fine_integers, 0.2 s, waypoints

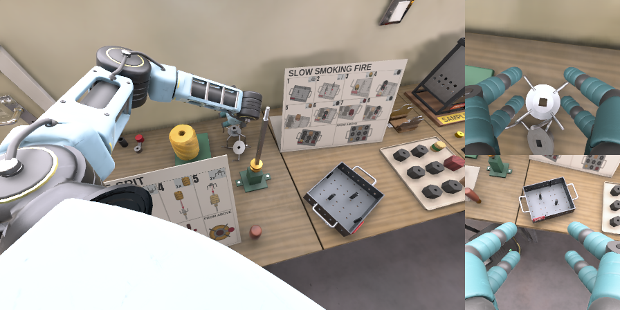R 352 -353 377, 37 52 -77, 81 -58 0, 53, tips 19 -35 131, 19 34 131, -19 35 131, -19 -35 131. L 565 313 111, 37 46 -81, 78 -62 0, 43, tips 19 30 132, 19 -29 131, -19 -30 131, -19 30 131. Base. Head 32 57. Camera 112 36 675, 46 28 -84, 52 -85 0
35213,-35264,37720,-23918,-12346,-8715,5280,1864,-3455,13126,1857,3446,13135,-1857,3462,13095,-1857,-3490,13115,56490,31280,11102,-24773,-11959,-8096,4318,1874,3008,13156,1857,-2931,13128,-1857,-2963,13144,-1857,2971,13144,0,0,0,5514,9995

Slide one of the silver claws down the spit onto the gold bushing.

35226,-35243,37720,-23924,-12352,-8707,5319,1864,-3471,13128,1857,3477,13137,-1857,3497,13160,-1857,-3486,13174,56480,31215,10702,-24778,-11970,-8087,4339,1873,3013,13159,1857,-2963,13133,-1857,-2995,13148,-1857,3003,13148,6,6,3,5497,9972
